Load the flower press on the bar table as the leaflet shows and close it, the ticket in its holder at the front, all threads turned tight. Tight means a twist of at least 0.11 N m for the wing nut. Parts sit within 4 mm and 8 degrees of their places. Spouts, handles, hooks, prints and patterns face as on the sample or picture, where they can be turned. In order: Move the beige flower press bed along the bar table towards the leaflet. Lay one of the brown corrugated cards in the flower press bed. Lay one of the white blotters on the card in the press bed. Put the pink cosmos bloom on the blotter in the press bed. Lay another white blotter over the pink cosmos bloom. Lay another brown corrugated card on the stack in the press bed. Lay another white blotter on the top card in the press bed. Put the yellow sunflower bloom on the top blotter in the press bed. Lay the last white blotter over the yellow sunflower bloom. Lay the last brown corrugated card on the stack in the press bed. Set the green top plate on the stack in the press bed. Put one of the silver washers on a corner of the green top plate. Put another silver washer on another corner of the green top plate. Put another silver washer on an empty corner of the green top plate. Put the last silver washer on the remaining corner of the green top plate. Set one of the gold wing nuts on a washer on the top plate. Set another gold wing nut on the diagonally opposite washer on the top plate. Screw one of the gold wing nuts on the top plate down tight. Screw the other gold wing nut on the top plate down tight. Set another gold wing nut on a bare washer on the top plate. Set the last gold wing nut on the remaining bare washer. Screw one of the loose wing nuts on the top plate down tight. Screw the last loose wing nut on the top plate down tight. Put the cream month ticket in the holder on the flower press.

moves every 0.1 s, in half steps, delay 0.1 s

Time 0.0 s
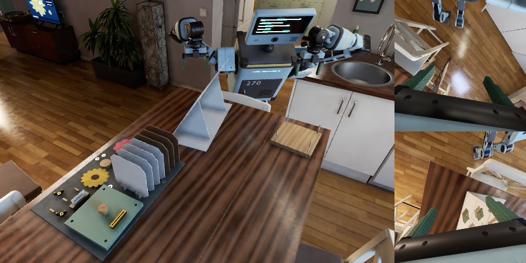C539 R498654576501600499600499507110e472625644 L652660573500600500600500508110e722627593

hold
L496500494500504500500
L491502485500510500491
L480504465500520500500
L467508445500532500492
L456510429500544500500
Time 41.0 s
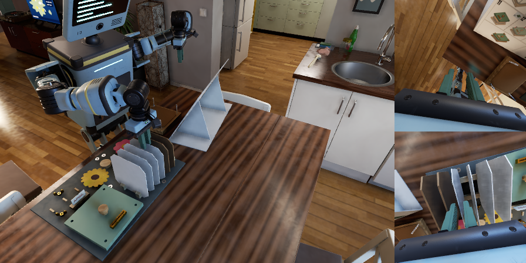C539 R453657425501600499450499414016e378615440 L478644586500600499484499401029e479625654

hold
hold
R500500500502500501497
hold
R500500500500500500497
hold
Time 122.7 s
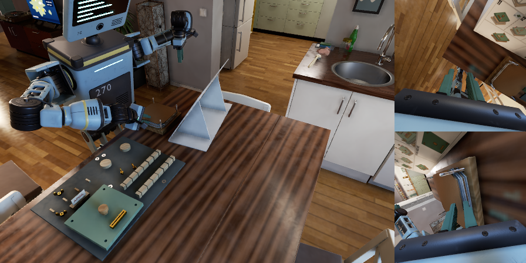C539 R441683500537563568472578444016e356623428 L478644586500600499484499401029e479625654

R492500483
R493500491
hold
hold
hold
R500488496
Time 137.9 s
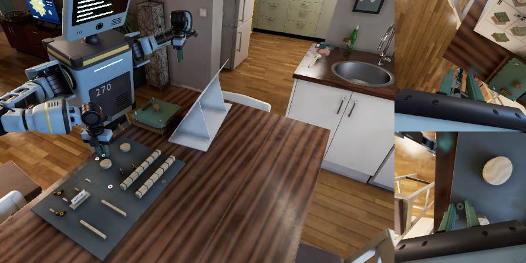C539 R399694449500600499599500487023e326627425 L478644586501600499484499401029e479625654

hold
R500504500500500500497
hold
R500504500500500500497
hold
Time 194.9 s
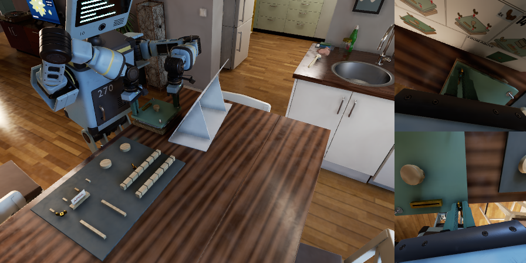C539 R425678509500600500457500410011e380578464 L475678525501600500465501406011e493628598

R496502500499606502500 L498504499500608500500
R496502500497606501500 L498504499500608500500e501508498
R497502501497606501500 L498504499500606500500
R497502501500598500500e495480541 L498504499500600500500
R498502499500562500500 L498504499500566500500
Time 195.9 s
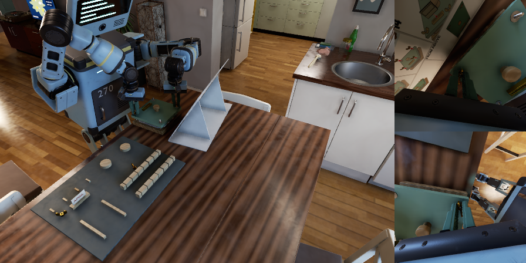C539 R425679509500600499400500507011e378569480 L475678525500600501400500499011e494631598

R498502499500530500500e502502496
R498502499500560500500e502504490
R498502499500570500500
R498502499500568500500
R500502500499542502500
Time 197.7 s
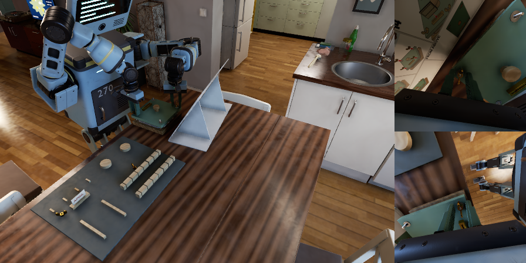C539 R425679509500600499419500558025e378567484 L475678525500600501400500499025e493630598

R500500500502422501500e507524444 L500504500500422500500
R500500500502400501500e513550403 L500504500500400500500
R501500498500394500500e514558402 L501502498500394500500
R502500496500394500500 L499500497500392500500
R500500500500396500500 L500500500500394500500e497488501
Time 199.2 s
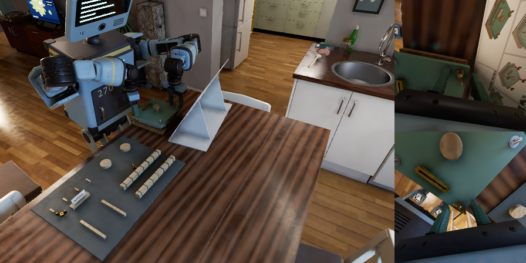C539 R425678509500600499549499413047e384596449 L475678525501600501592499460047e493625598

R500500500500394500500e504526485 L500500500500394500500
R500502500502394501500 L500500500500394500500
R500502500502396501500 L500500500500394500500e497488501
R500500500500396500500 L500500500500394500500
R500500500500394500500e505520493 L500500500500392500500
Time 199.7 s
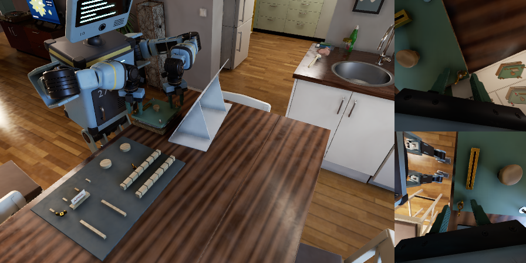C539 R425679509500600500600500494047e385604445 L475679525501600501583498556047e492623598

R500502500499394502500 L500502500499392502500e497488501
R500500500500394500500 L500498500500394500500
R500498500500394500500 L500498500500394500500
R498502499502394501500e505524493 L498502499500394500500
R500500500502394501500 L500500500500394500500e497484501
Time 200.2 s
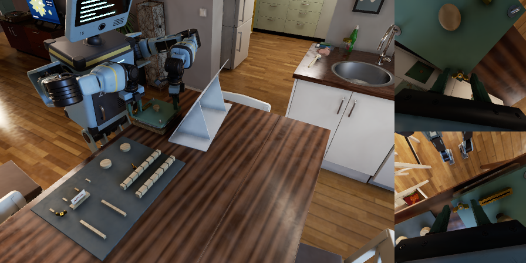C539 R425678509500600499558500581047e387611443 L475678525500600501496499600047e492620599

R500500500500394500500 L500500500500394500500
R502500501500398500500 L500498500500396500500
R500500500500432500500 L500502500500430500500
R500500500500474500500 L500500500500472500500
L500500500
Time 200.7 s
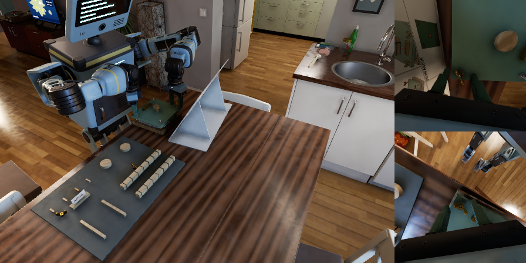C539 R425678509500600500473500596047e388616441 L475679525500600501419500559047e491617599

R500500500500500500500
hold
R500500500500500500461 L500500500500502500461
hold
L500500500500500500500
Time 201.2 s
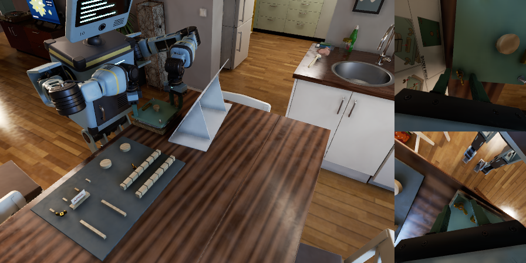C539 R425678509500600500471500596039e388616441 L475678525500600501418500557035e491617599

hold
hold
hold
R500500500500502500500 L500500500500502500500
R500500500500536500497e498486504 L500500500500536500500e500498500
R500500500500576500500 L500500500500580500500
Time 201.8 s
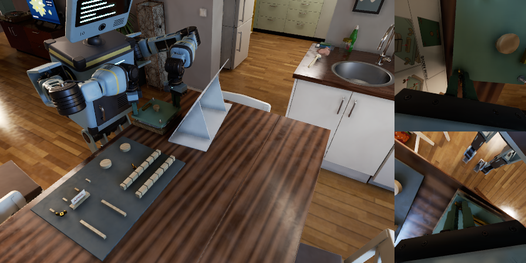C539 R425678509500600500472500596011e388616441 L475678525500600501418500558010e491617599

R500500500498598499500 L500500500500602500500
R501500498497602501500e497478507 L500500500500606500500e502512501
R501500498500604500500 L500500500500606500500
R501500498500604500500e495476507 L500500500500606500500
R498500499500602500500 L501500498500606500500e503510499
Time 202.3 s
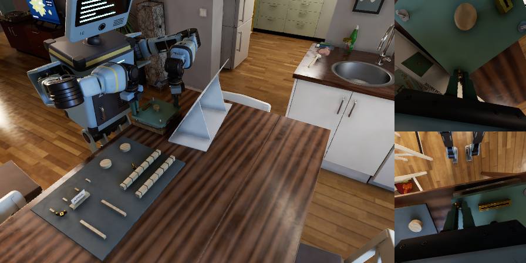C539 R425678509500600500555500584010e387611442 L475679525500600501494499600010e492619599

R498500499497602501500 L501500498500606500500
R498500499497604501500 L501500498500606500500
R498500499500604500500 L500500500499608502500e502508501
R498500499500602500500e493472510 L500500500499608502500
R498500499497602501500 L500500500500606500500
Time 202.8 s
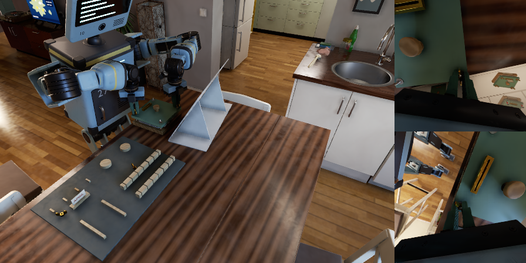C539 R425679509500600500600500501010e386605445 L475679525501600501581499558010e492622598

R498500499497604501500 L500500500498606499500
R498500499500604500500e494472515 L501500498500606500500e502508501
R496500498500602500500 L501500498500606500500
R496502498499602502500 L498500499500606500500
R496502498499602502500e495466522 L498500499500606500500e502508501
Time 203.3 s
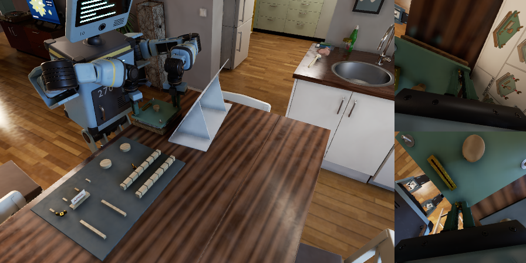C539 R425679509501600500557500418010e384597448 L475679525501600501593499462010e493625598

R496502498499604502500 L498500499500608500500
R496502498499604502500 L498500499499608502500e501506503
R496500498499602502500 L498500499499606502500
R496500500497602501500 L498500499500606500500
R497502501499604502500 L497500501500606500500e500506500
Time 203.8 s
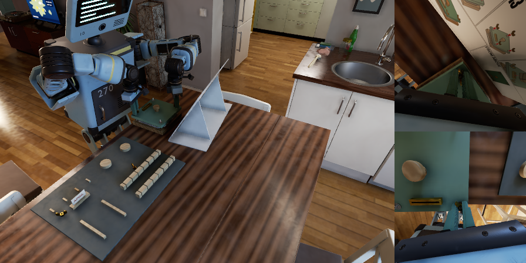C539 R425679509500600500464500407010e382588454 L475679525501600501517500401010e493627598

R497502501499602502500 L497500501499606502500
R497502501499602502500 L497500501500608500500
R497502501499604502500e492462544 L497500501500608500500e500506500
R497502501499600502500 L497500501499606502500
R497502501500566500500 L497500501499606502500
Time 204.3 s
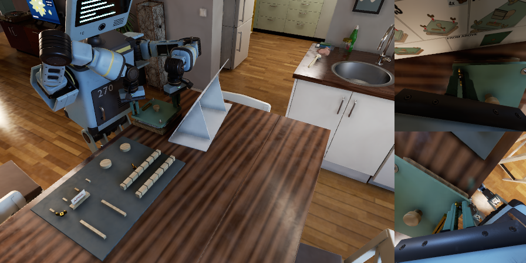C539 R425679509500600500402500479010e380578464 L475679525501600501425501434010e493630598

R497502501500526500500 L497500501500604500500e503504499
L499500502500570500500
L499500502500528500500
hold
hold
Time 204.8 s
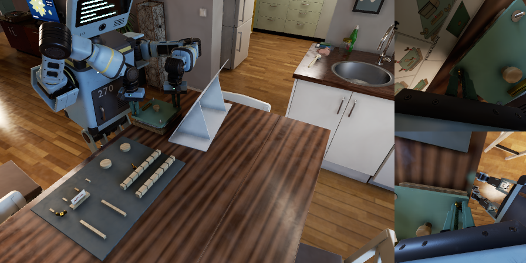C539 R425679509500600500400500509010e380575468 L475679525500600501400500500010e494631598

R497502501499498502508 L499500502500498500508
hold
hold
L500500500500500500500
R502498501500484500528 L500500500500484500528
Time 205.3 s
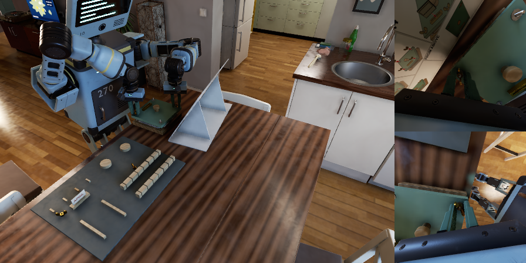C539 R425679509500600499400500509018e380576468 L475679525500600501400500499018e494631598

R502498501500444500500 L500500500500442500500
R500500500500412500500 L500500500500406500500
R501500498501402498500 L501500498500394500500e497490501
R501500498502400501500 L501500498500394500500
R500500500500398500500 L500500500500394500500
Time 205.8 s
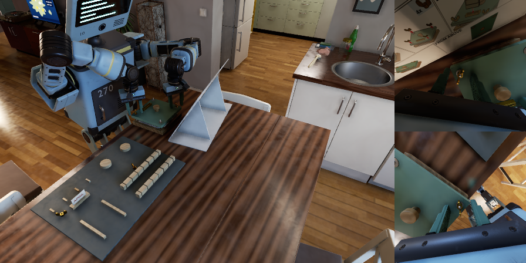C539 R425679509500600499411500454046e381581461 L475679525501600500418501443046e493630598

R500502500500400500500 L500504500501394503500e500494500
R500500500500400500500 L500500500500394500500
R500500500502400501500e506530476 L500498500500394500500
R500502500502400501500 L500500500500394500500
R500500500501400498500 L500500500502394501500e498488499
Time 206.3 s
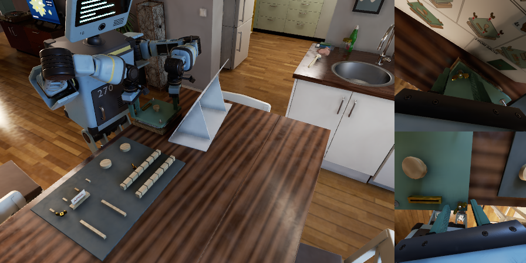C539 R425679509500600500486500401046e383591452 L475679525501600500504500400046e493628599

R500500500501400498500 L500498500502394501500
R500500500500398500500 L500500500500392500500
R500502500499398502500e508528486 L500502500500392500500
R500500500500400500500 L500500500500394500500
R500500500500400500500 L500500500500394500500e498486499
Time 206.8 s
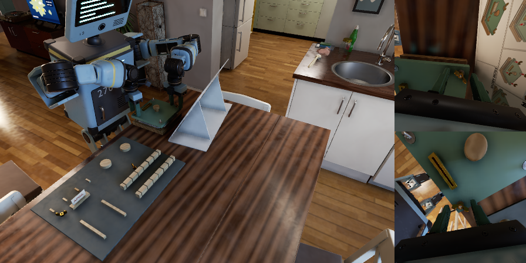C539 R425679509500600500573500432046e385599447 L475679525501600501587500451046e493626598

R500500500502400501500e505524489 L499502502502394501500
R500500500502400501500 L500500500500394500500
R500500500500400500500 L500498500500394500500
R500502500500398500500e505522493 L500500500500394500500e497488501
R500500500500398500500 L500500500500394500500
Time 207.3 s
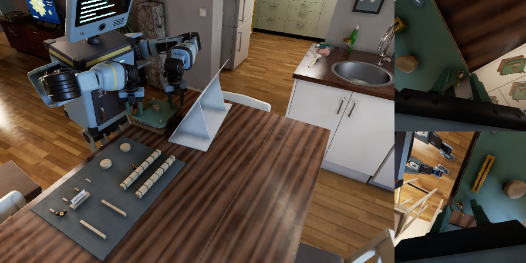C539 R425679509500600500598500521046e386607444 L475679525501600501588499547046e493623599

R500500500500400500500 L500500500500394500500
R500502500500400500500e505522493 L500502500500394500500e497488501
R500500500502400501500 L500500500500394500500
R500498500500400500500 L500498500500394500500
R500500500500400500500e504518495 L500500500500392500500e497488501
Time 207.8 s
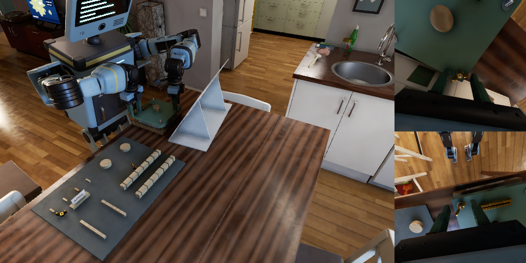C539 R425679509500600500539500592046e387612442 L475679525501600501507499600046e492620599

R499500502500398500500 L500500500500392500500
R500500500500398500500e503516497 L500500500499394502500
R500500500500416500500 L500500500500412500500
R500500500500456500500 L500500500500452500500
R500502500500486500500 L500500500500486500500
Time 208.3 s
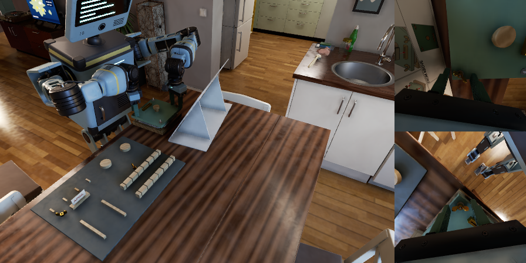C539 R425679509500600500451500587046e388617441 L475679525500600501422500563046e491617599

hold
hold
R500500500500502500483 L500500500500500500480
hold
hold
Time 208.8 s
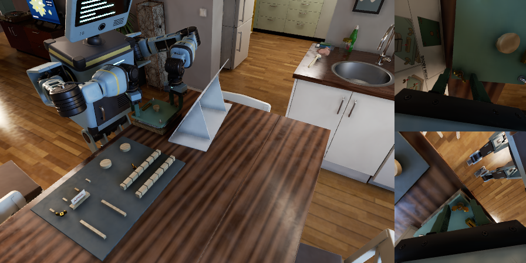C539 R425679509500600500446500584038e388618441 L475679525500600501418500557038e491617599

hold
R500500500500516500500 L500500500500518500500
R500500500500554500495 L500500500500558500500e500502500
R500500500500586500500 L500500500500592500500
R500500500500598500500e498476506 L500500500500604500500
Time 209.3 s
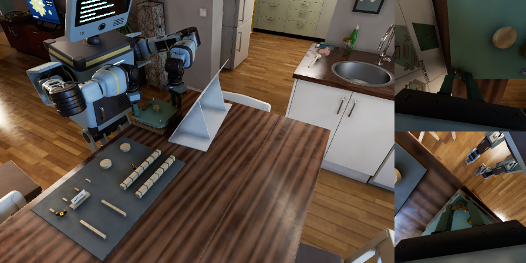C539 R425679509500600500463500593032e388617441 L475679525500600501431500572026e491617599

R500500500500602500500 L500502500500606500500e504510500
R500500500500602500500 L500502500500606500500
R500500500499600502500 L500498500500608500500
R500500500499600502500 L500500500500608500500e500510500
R500500500498600499500 L500500500500606500500
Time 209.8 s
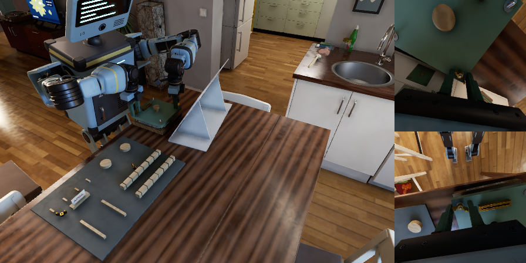C539 R425679509500600500554500584032e387612442 L475679525500600501524499597026e492621599

R499500497497600501500e496474509 L500500500500606500500
R498500499499602502500 L500502500500606500500
R498500499499602502500 L500500500500606500500e502506501
R498500499499600502500 L500500500500606500500
R498500499497600501500e496470514 L500500500500606500500
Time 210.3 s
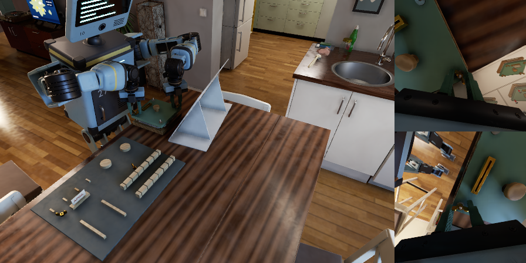C539 R425679509500600500600500504032e386605444 L475679525501600501595499531026e493624598

R498500499499600502500 L500500500500606500500
R498500499500600500500 L500500500500606500500e502506501
R498500499500602500500 L498500499500608500500
R498500499499602502500e494466519 L498500499498608499500
R498500499499600502500 L500500500498606499500
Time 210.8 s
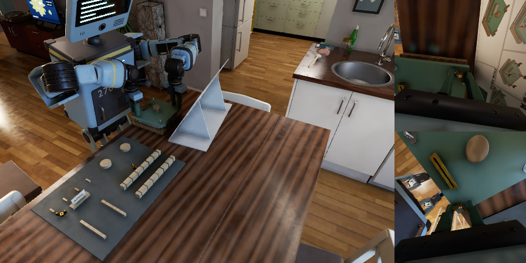C539 R425679509500600500561500421032e384599447 L475679525501600501577500436026e493626598

R498500499499600502500 L500500500500606500500e500504500
R498500499497600501500 L500502500500606500500
R497500501497600501500 L500500500500606500500
R497500501500600500500 L500500500500606500500e500506500
R497500501498600499500 L498500499498606499500
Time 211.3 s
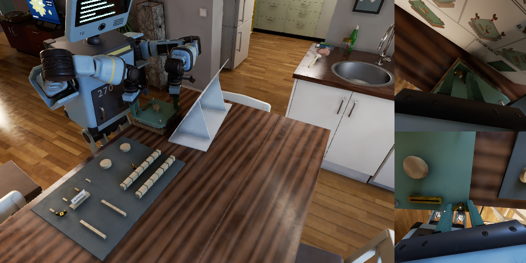C539 R425679509500600500470500405032e383590453 L475679525500600501487501401026e493629599

R497500501497600501500e495460537 L498500499498606499500
R497500501499600502500 L499500502500608500500e503504499
R497500501499600502500 L500498500500608500500
R497500501499602502500 L500496500498606499500
R497500501499586502500 L499502502500588500500
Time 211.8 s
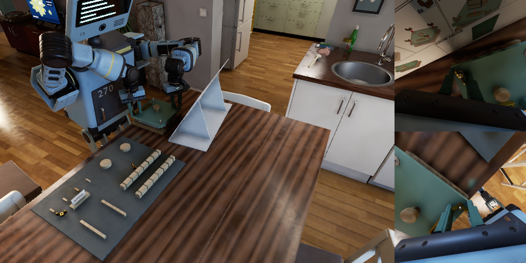C539 R425679509500600500405500469032e381580462 L475679525500600501409500459026e494630598

R497500501500546500500 L500500500500548500500
L500500500
hold
R497500501499498502500 L500500500500500500500
hold
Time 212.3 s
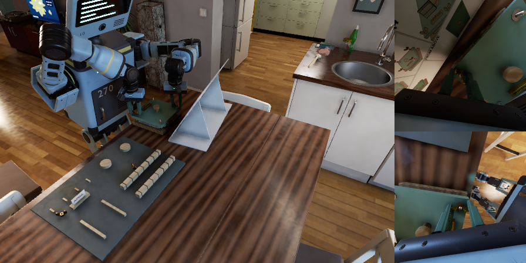C539 R425679509500600500400500509032e380576467 L475679525500600501400500499026e494632598

hold
R497500501500498500510 L497500501500500500508
R497500501500498500508
L500500500
Le499492502
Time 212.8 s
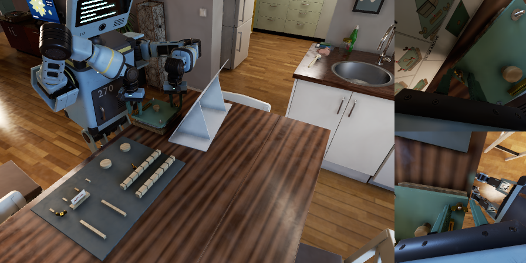C539 R425679509500600499400500509042e380576467 L475679525500600501400500500034e494632598

R503500499500484500507 L500500500500484500512
R502500501500444500500 L500500500500442500500
R500500500502410501500 L500502500500408500500
R501500498502398501500 L500500500500394500500e499492502
R501500498500396500500 L500500500502394501500
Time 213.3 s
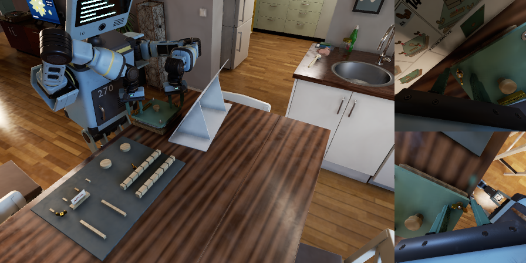C539 R425679509500600500404500471047e381580462 L475679525500600500408500462046e494631598

R500498500501396498500 L500500500502394501500
R499500502501396498500 L500500500500394500500e498490499
R500500500500398500500 L500500500500394500500
R500500500500398500500e507530479 L500500500502394501500
R502500501502398501500 L500500500502392501500
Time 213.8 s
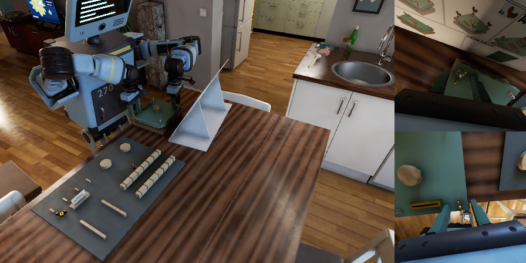C539 R425679509500600500472500404047e383590453 L475679525501600500484500401046e493628599

R500500500502396501500 L500498500500392500500
R500500500501396498500e505528483 L500500500500394500500e499488502
R499500502501398498500 L500500500500394500500
R500500500500398500500 L500500500500394500500
R500502500500396500500e506526487 L500500500502394501500e498490499
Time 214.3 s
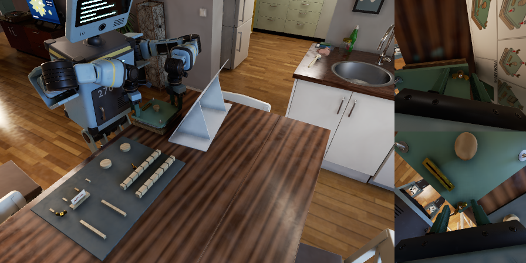C539 R425679509500600500564500423047e384599447 L475679525501600500575500434046e493626599

R500500500502396501500 L502500501502394501500
R500500500502396501500e503524488 L500500500500394500500
R500502500501398498500 L500502500500394500500
R500500500501398498500 L500500500500394500500e497488501
R500500500500396500500 L500500500500394500500
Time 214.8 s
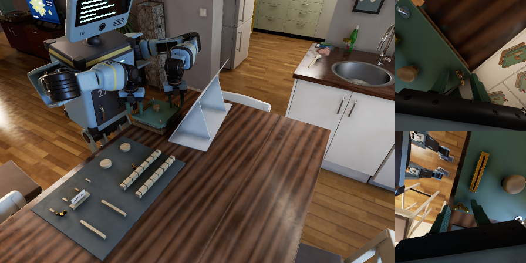C539 R425679509500600501599500510047e386606444 L475679525501600501596499529046e493624599

R500500500500396500500e506520496 L500498500500394500500
R500500500500396500500 L500502500501394503500
R500500500500396500500 L500500500500392500500e497486501
R500500500500398500500 L500500500500392500500
R500500500500414500500e503514497 L498498499500394500500
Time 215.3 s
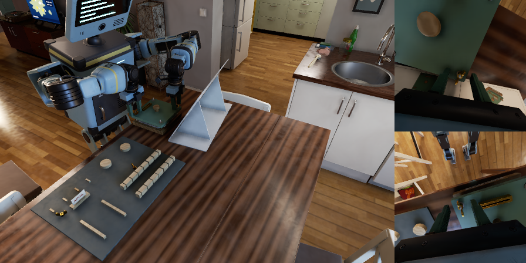C539 R425679509500600500546500589047e387613442 L475679525501600501526499596046e492621599

R500502500500454500500 L500500500500394500500
R500500500500486500500 L500498500500394500500e497484501
L500500500500394500500
L500500500500410500500
L500500500500452500500
